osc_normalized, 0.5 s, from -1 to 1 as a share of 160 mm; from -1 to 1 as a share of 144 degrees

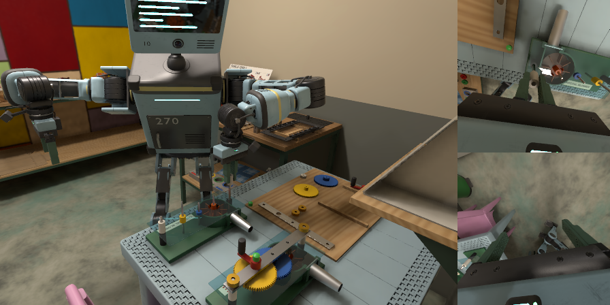R 393 -389 932, 1 0 -100, -81 -58 -1, 110. L 449 183 860, 0 0 -100, 61 -79 0, 18. Base. Camera 1263 96 1308, -91 9 -40, 9 100 2

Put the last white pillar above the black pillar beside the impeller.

[0.000, 0.000, 0.000, 0.000, 0.000, 0.000, -1.00, 0.001, -0.001, -0.062, 0.000, 0.000, 0.000, 0.81, 0.000, 0.000, 0.000]
